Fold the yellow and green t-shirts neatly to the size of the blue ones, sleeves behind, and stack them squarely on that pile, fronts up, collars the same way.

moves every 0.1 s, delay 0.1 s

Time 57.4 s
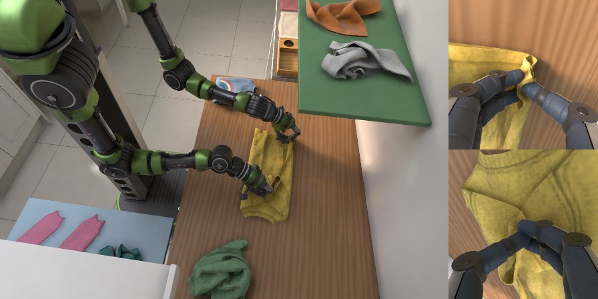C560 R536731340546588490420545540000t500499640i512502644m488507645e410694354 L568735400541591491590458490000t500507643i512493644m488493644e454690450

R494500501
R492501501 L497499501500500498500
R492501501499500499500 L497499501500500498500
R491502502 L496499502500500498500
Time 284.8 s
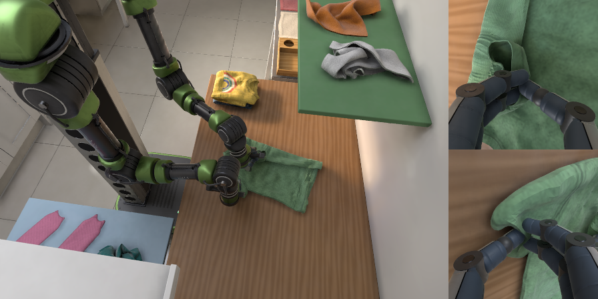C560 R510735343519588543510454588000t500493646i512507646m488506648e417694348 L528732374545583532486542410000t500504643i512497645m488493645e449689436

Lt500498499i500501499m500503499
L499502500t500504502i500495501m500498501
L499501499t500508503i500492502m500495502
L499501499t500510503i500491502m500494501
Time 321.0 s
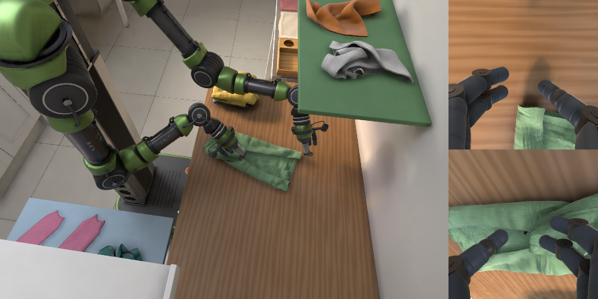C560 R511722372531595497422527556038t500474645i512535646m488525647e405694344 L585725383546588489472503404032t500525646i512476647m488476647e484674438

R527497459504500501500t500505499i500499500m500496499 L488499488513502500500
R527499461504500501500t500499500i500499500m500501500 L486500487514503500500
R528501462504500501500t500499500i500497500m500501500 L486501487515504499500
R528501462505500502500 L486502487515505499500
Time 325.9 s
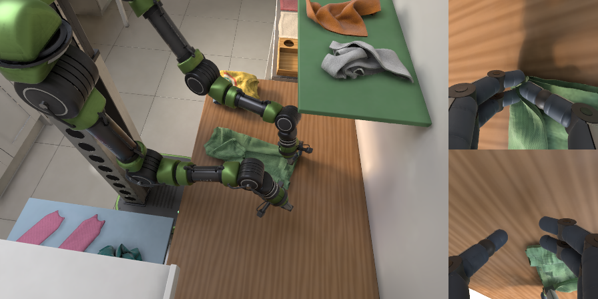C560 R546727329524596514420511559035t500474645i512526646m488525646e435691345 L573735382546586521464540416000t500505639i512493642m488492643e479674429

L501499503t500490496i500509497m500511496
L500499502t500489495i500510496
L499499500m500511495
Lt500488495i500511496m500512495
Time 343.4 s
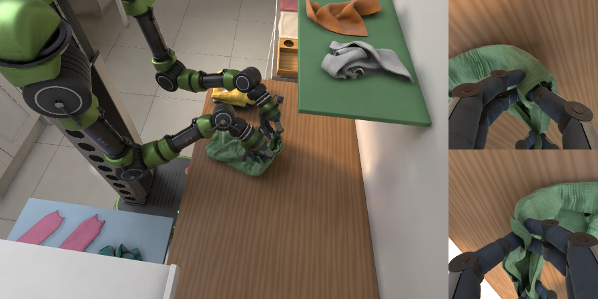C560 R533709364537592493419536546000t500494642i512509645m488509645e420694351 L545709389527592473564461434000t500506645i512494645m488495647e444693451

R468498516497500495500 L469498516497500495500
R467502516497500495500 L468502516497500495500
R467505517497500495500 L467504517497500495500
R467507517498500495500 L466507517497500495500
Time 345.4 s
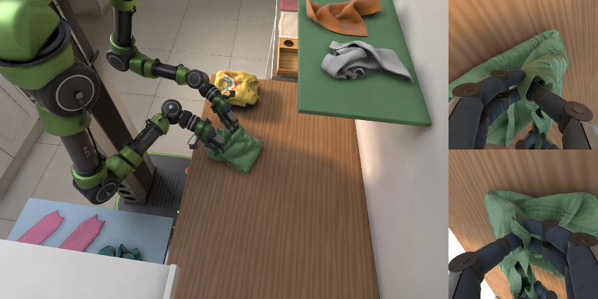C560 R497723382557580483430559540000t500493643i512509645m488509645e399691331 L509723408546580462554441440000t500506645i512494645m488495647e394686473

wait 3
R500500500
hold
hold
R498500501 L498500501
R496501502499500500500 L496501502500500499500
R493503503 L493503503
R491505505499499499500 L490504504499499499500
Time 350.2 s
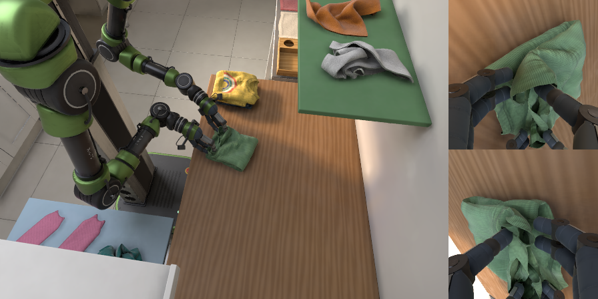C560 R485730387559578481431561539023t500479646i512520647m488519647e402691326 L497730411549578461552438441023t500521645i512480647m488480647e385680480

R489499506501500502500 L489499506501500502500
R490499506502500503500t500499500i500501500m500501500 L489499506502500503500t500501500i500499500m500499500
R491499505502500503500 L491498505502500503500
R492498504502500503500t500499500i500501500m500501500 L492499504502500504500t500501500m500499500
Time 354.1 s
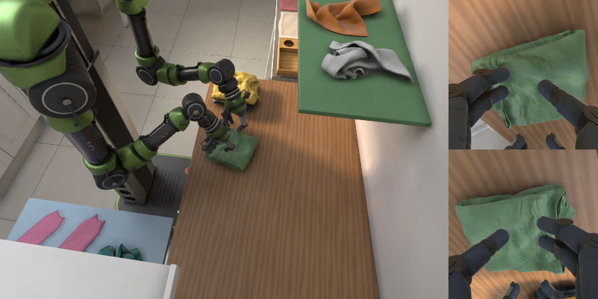C560 R497718381508599510412502548031t500475646i512524647m488524647e405694344 L511719406498600491571494430032t500525646i512476647m488476647e425694461

R525503488506499511500 L524503487508500511500
R525505488506499511500 L524505487508500510500
R525507487506500511500 L524507487508501510500m500499500
R525510487506500511500 L524509487508501510500
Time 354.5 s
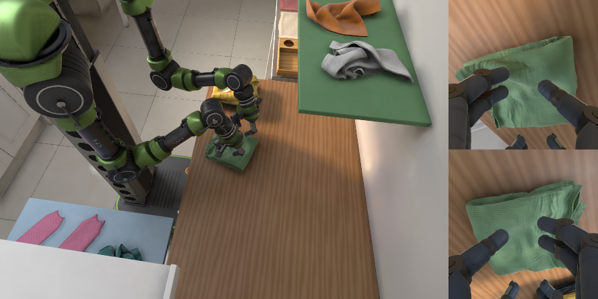C560 R505720377495598517413487547032t500475646i512524647m488524647e415694350 L518720402486599499570509430032t500525646i512476647m488476647e440693453

R525511486506499511500 L525511487508501510500
R524513487507499511500 L524513487508501509500
R524513487506499510500 L523513487508501509500
R521512489506499509500 L520513489507501508500
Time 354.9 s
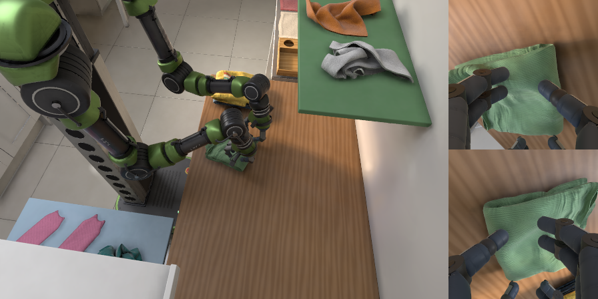C560 R513724373482596524415473545032t500475646i512524647m488524647e426693352 L526724398475597508568524430032t500525646i512476647m488476647e453690446

R518511490504499508500 L517511491506501506500
R513508493503499506500 L512508494504501504500
R508505495 L507505496503500503500
R504502498501500502500
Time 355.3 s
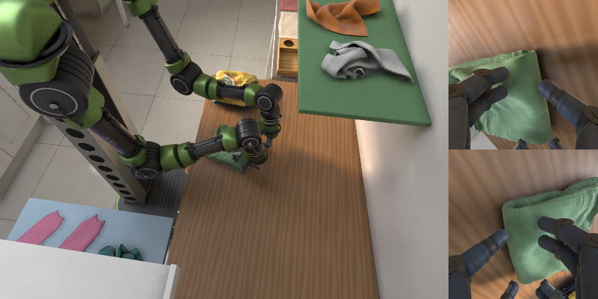C560 R519727370474592528417464542032t500475646i512524647m488524647e435691352 L532727395468594515565533431032t500525646i512476647m488475647e462686440

L501501499
hold
hold
R499500500
hold
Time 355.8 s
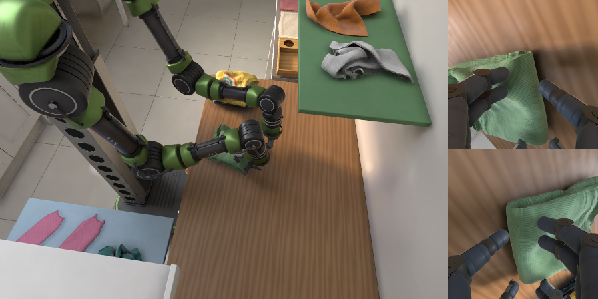C560 R519728370473592529418462542032t500475646i512524647m488524647e437691352 L532728395467593516565534432032t500525646i512476647m488475647e464685439

hold
R499502500 L498501500
R499504501 L498503500500501500500
R499507501 L498506501
R499509501500500499500 L498508501
R499510501 L498510501500501499500
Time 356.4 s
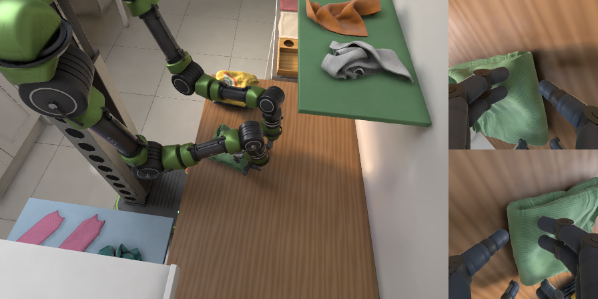C560 R519729370473592529418462542032t500475646i512524647m488524647e437691352 L532729395467593516564534432032t500525646i512476647m488475647e464685439

R498510501 L497511500
R498511502 L497511500500502499500
R499511501 L497511500
R499510501 L497509500
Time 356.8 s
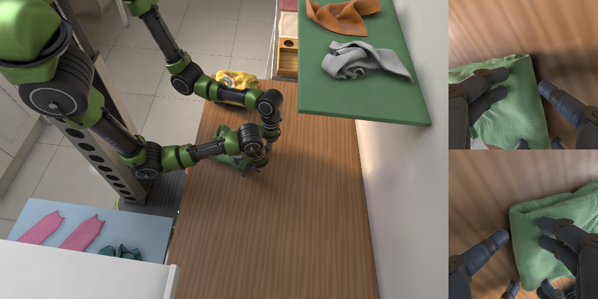C560 R519732370473592529417463542032t500475646i512524647m488524647e435691352 L532732395468593516564534431032t500525646i512476647m488475647e463686439

R499507501 L498507501
R499504501 L498504501
hold
hold
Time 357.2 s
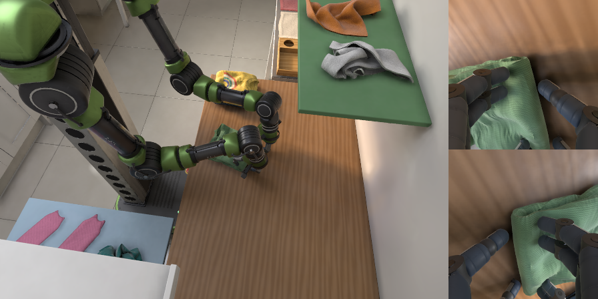C560 R519735370473592529417463542032t500475646i512524647m488524647e435692352 L531735395468593517563534430032t500525646i512477647m488475647e462686440

L499500500
Li500499500
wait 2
R499501500499500499500t500499500 L499500501499500499500
R499502501499500498500 L498502501498500499500
R498502501498500497500 L498504501497500498500
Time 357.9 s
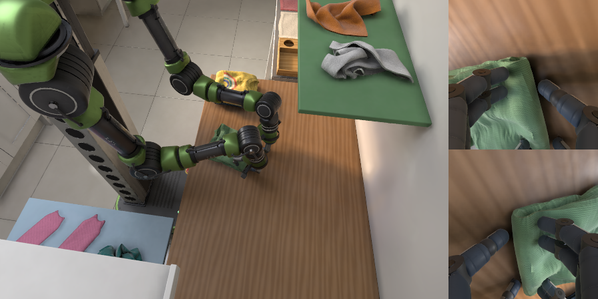C560 R519735370473592529417463542032t500475646i512524647m488524647e435692352 L531735395469594517563534430033t500525646i512476647m488475647e462686440

R498502501498501496500 L498504501497500497500
Rt500498500 Li500500499
R499501500 L499502501
L499501501499500500500t500502501
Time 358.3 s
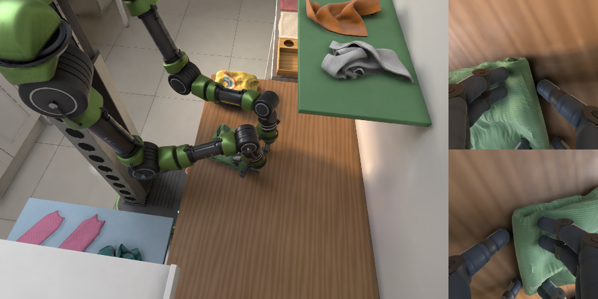C560 R519736371477594527416467544031t500476645i512524647m488524647e433692352 L531736395471595514564529429031t500524645i512476647m488475647e460687441

L499502501
R499501500t500497501 Lt500503501
R499502500t500499501i500498500m500498500 L498502501t500500501m500503500
R499502501500499501500t500501500i500497499m500497499 L498502502501500501500t500499500i500501500m500503499
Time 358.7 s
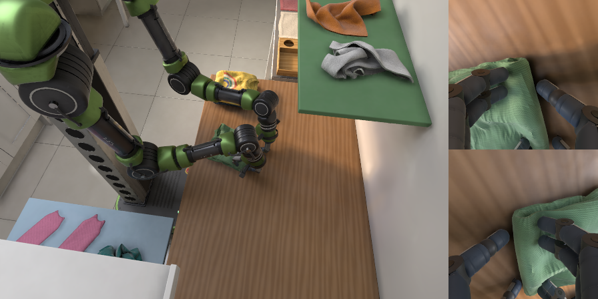C560 R519736370478594527416467544031t500476645i512524647m488524647e432692352 L531736395472595513564528429031t500524645i512476646m488475647e460687441

R498502501501499503500t500505498i500494498m500494498 L497503502503500503500t500494498i500504499m500506498
R497501502502499505500t500512496i500489497m500490497 L497502503504500504500t500487496i500510498m500510497
R497500502503499505500t500517494i500486496m500486496 L497501503505501505500t500480492i500516495m500516495
R497499501503499505500t500517493i500486495m500486495 L497500502505501504500t500480491i500517494m500516494
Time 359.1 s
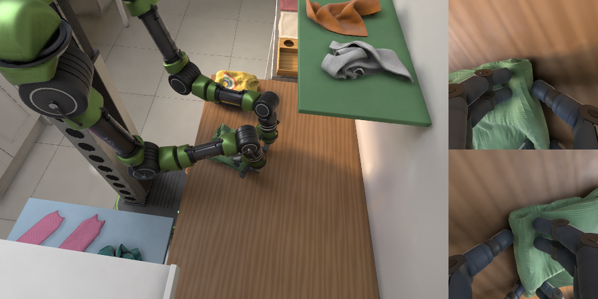C560 R519736371474593528417464543016t500484642i512517645m488516645e433692352 L530737395469594515563532430016t500515643i512481645m488483645e461687441

R496500501503499505500t500515494i500486495m500486495 L497500502505501504500t500485494i500514496m500513496
R496500501503500506500t500513495i500487495m500487495 L497500502504500504500t500494499i500507499m500508498
R497500501503500506500 L497500503504500504500t500500501i500502500m500503500
R497500502503499506500t500513495i500487495m500487495 L497501503504501505500t500499501i500503500m500504500
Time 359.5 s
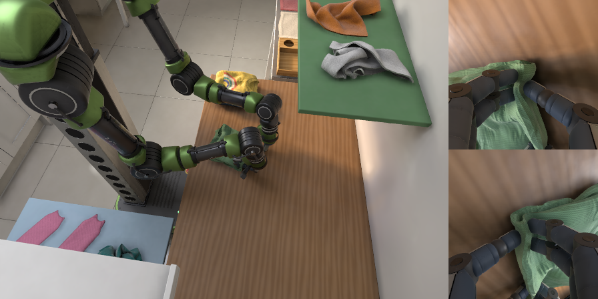C560 R518736371469590531419458541005t500490641i512512644m488512644e435691352 L530737396465591520561539431005t500509641i512487644m488487644e463686439

R497500502503499505500i500486495m500486495 L497501503504501504500t500496499i500505499m500506499
R496499502503499505500t500513494 L497500503504501504500t500492497i500507498m500508497
R496499502503499505500t500514494i500485494 L496500503505501504500t500489495i500509497m500510496
Rm500485494 Lt500487494i500511496m500512495
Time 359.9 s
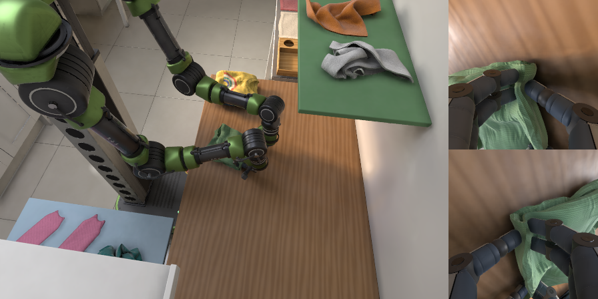C560 R517736372463587533421452538005t500490641i512512645m488512645e438691352 L529737397461589525558545432004t500509642i512488644m488488645e465685438

R498500501502500503500 L498500502502500502500t500485493i500513495m500514494
R498501501501500501500i500485494 L498501501501500501500t500484492i500514494m500515493
Rt500515493
Ri500484493m500484493
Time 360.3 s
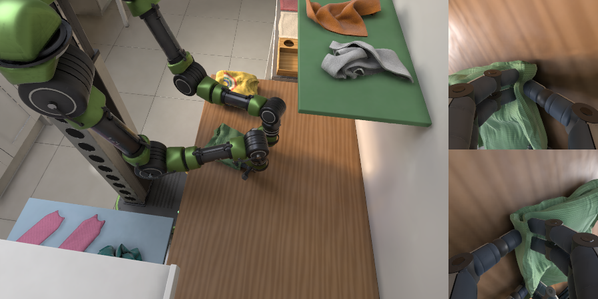C560 R516736372460585535423449537004t500491641i512512645m488512645e439690351 L528737397459587527557548433003t500508642i512488645m488488645e466684437

L499501501
hold
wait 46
L499499502499500500500
R499498501499501499500 L499498502
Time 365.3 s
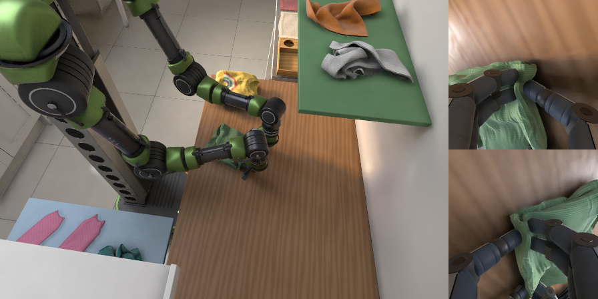C560 R516736372460585535423449537004t500491641i512512645m488512645e439690351 L528737397459587527557548433003t500508642i512488645m488488645e466684437

R498495501498501498500 L498496502497499500500
R497492501498502497500 L498494501496499499500
R496488501497502496500 L498490501494499498500
R496485502496503495500 L498487502492499498500
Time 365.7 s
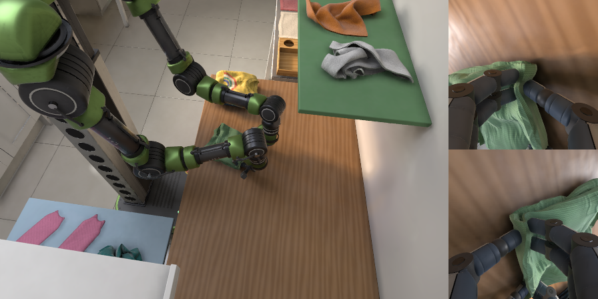C560 R516735372463586534422451539004t500491642i512512645m488512645e438691352 L528736397459588524558546432003t500508642i512488645m488488645e466684438

R495481502495503493500 L498483502490498497500
R495478502494503492500 L498480503490498497500
R495475502494503491500 L498477502489498496500t500487494i500512496m500513495
R494473503494503491500 L497475502489499496500t500485493i500513495m500514494
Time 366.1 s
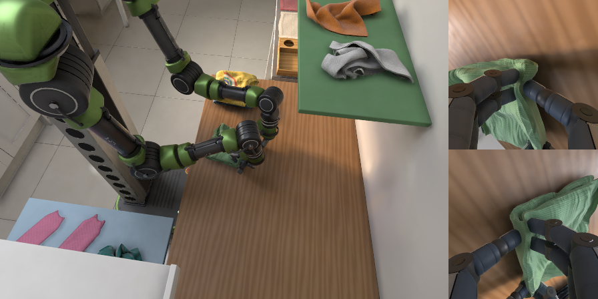C560 R515729373471591530420459544004t500490642i512512645m488512645e434692352 L528731398461591514560537429003t500508642i512488645m488488645e463686441

R493472503494502491500 L497473503490499496500t500484492i500514494m500515493
R492470504494501490500 L496472503491500495500m500515494
R492470504494501490500 L494471504492500493500
R491469505494501490500 L493469504493501491500
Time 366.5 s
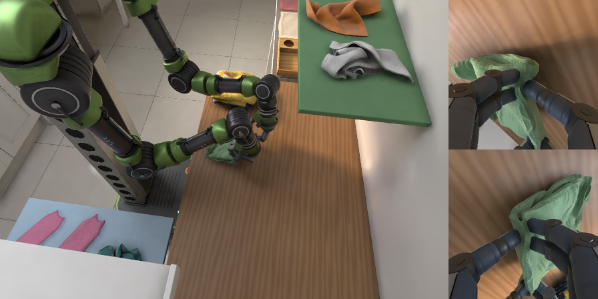C560 R513720374481595524417471548005t500490642i512512645m488511645e430692352 L527723398466594504563525426003t500509642i512489645m488489645e460688444

R492469505494500490500 L492468505494501490500m500515493
R492469505494500489500t500516492 L492467505494502489500
R493469504495500489500 L492467505494502488500
R494468504495500490500 L493467505495501488500
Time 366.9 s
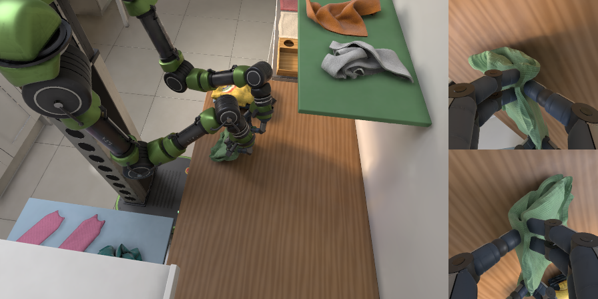C560 R511711375492598518415484550004t500490642i512511645m488511645e427693353 L525713399477597497564513424003t500509642i512489645m488489645e455690447

R496468504495500490500 L494467505495500488500t500485493i500512495m500513494
R497468504494500490500 L495467505495500489500t500483491i500514494m500515493
R497468505494500490500 L496467505494500489500t500488495i500510497m500511496
R498468505494500490500 L497467505494500490500t500494498i500505499m500506498
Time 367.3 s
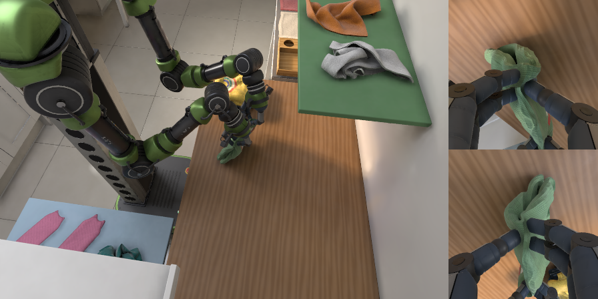C560 R511701376504599512414497551004t500490642i512511645m488511645e426693354 L524702401490599492564500423003t500509643i512489645m488489645e451691449

R498468505494499490500 L498466506494499490500t500495498i500504499
R499468506495499490500 L499467506494499490500t500494498m500506498
R500469506495499491500 L499468507495499490500
R500471507496499492500 L499469508495499491500
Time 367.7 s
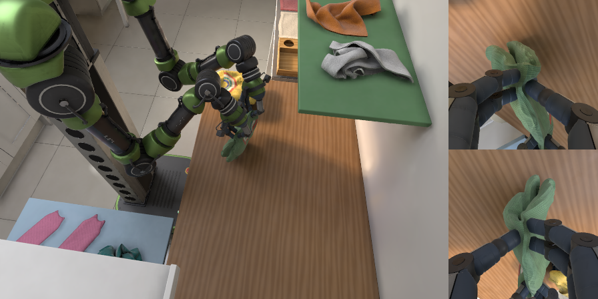C560 R511691378515599506414510550004t500490642i512511645m488511645e427693355 L524692402502599485564487424004t500510643i512489645m488489645e449692450

R501472508496499492500 L500471509496499492500t500493497
R503474510496498493500 L501473511496499493500i500505498
R505475513497497494500 L502474513497498493500
R507476515497497494500 L504475516497497494500
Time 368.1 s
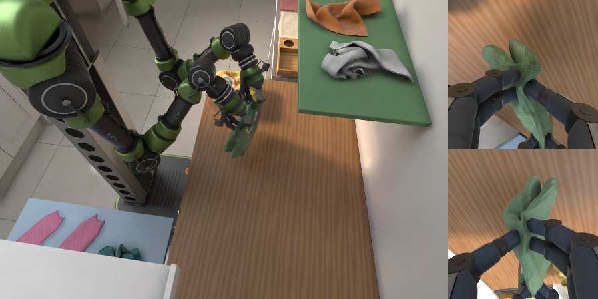C560 R512682381523597502414519548004t500490642i512511645m488511645e430692358 L525682405511597480563478426004t500510644i512489645m488489645e449692451

R508477517497497494500 L505477519497496495500
R509479518498496495500 L506479521497495495500
R509482519498496496500 L506481521498495496500
R509485517499496497500 L506484519499495497500
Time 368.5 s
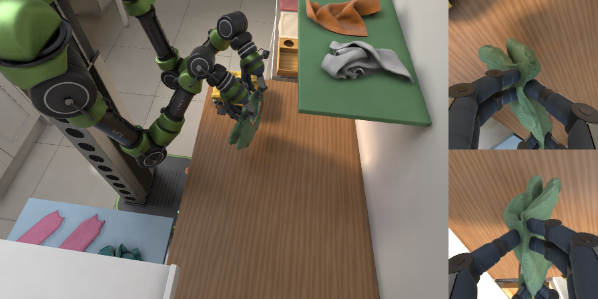C560 R515675386528596500414526544004t500490642i512511645m488511645e435691363 L527675411517596477565472430004t500510644i512489645m488489645e450691452

R507488515499497497500 L505487517499496498500
R506490512 L504490513499497498500
R504493508 L503493510
R503495506500499499500 L501495507500498499500
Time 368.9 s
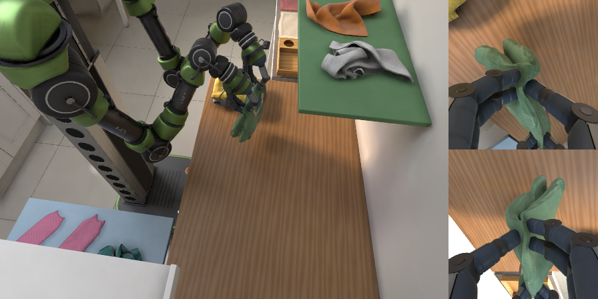C560 R518671391531595500413528541004t500490642i512511645m488511645e438689366 L529671416521595477567469433004t500510644i512489645m488489645e452691453

hold
hold
hold
hold
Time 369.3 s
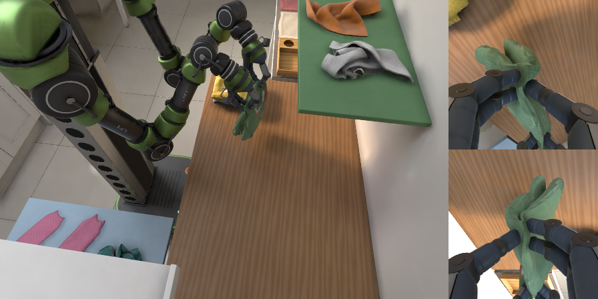C560 R518670392531595500413529540004t500490642i512511645m488511645e440688367 L529671418522595477568469434004t500510644i512489645m488489645e453691453

hold
hold
R498499499
hold
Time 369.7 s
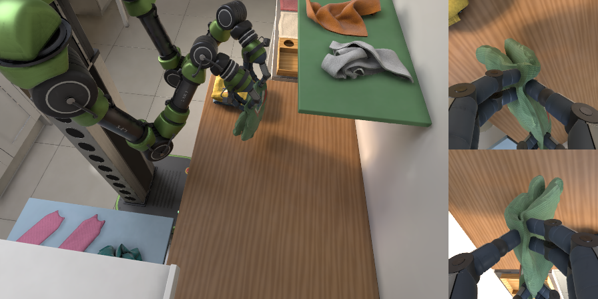C560 R518670392531595500413529540004t500490642i512511645m488511645e440688367 L529671418522595477568469434004t500510644i512489645m488489645e453691453

hold
hold
hold
hold
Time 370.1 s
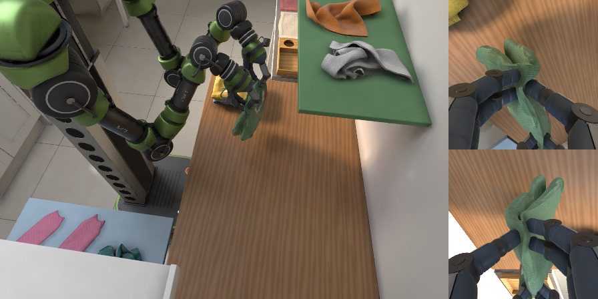C560 R518670392531595500413529540004t500490642i512511645m488511645e440688367 L529671418522595477568469434004t500510644i512489645m488489645e453691453

hold
hold
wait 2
R499499501 L500499501
R501499503500499500500 L501498504
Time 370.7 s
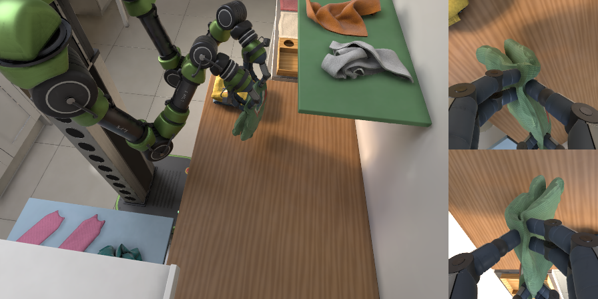C560 R518670392531595500413529540004t500490642i512511645m488511645e440688367 L529671418522595477568469434004t500510644i512489645m488489645e453691453

R503498508499498500500 L502498508500499500500
R505498512499497500500 L504498513500498499500
R508497518500497499500 L506497519500497499500
R510497522500496499500 L507497524500496499500
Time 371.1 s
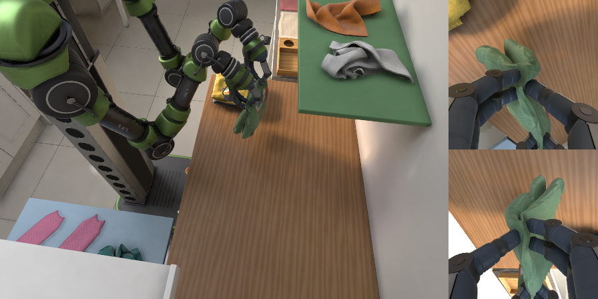C560 R520670395531595500412529538004t500490642i512511645m488511645e441688369 L530670421522595478569469435004t500510644i512489645m488489645e454691454

R512497526500496499500 L508497528499495499500
R513497529500495499500 L509497531499495500500
R513497531500495499500 L510497532500494500500
R513498531500495499500 L510497532500495499500
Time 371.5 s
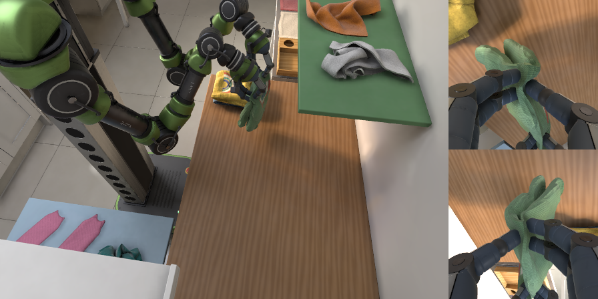C560 R524669403532595501411530534004t500490642i512511645m488511645e444686373 L533670430524595478572468438004t500510644i512489645m488489645e454691456

R513498531500495499500 L510497532500495499500
R513498530500495499500 L509498532500495499500
R513498530500495499500 L509498532500495499500
R513499531500496499500 L508499532500494499500
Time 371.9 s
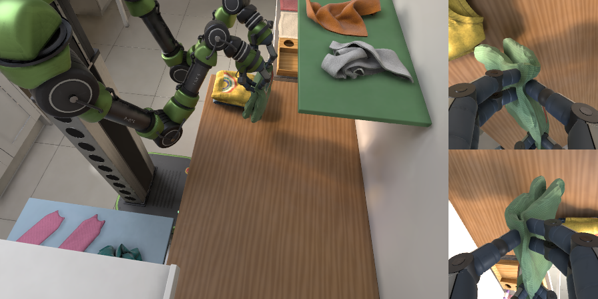C560 R529669413532595503409530529004t500490642i512511645m488511645e447683377 L537669440526594479575467443004t500510644i512489645m488489645e456690459

R513499531500496499500 L508499532500495500500
R513499531500496499500 L508499533500495500500
R512499531500496499500 L508499533500495500500
R512500531500496499500 L508499532500495499500
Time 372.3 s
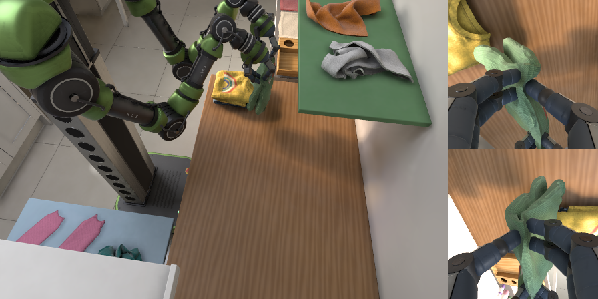C560 R533669424533594504408531525004t500490642i512511645m488511645e450680382 L540669451527594480578467447004t500510644i512489645m488489645e458689462

R511500531500496499500 L508500532500495499500
R511500531501496499500 L508500532500495499500
R511500531501496499500 L507500533500495500500
R510500531500496499500 L507500533500495500500
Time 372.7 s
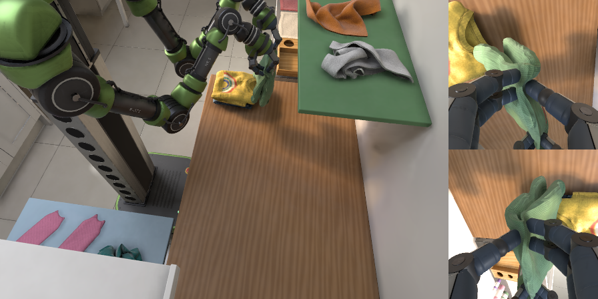C560 R537669434533594505407532521004t500490642i512511645m488511645e453676387 L543669461528594481581466452004t500510643i512489645m488489645e459689466

R510501530500496499500 L507501532500495500500
R509501529500496499500 L506501530500496499500
R507501525 L505501526500496499500
R505500521 L503500521
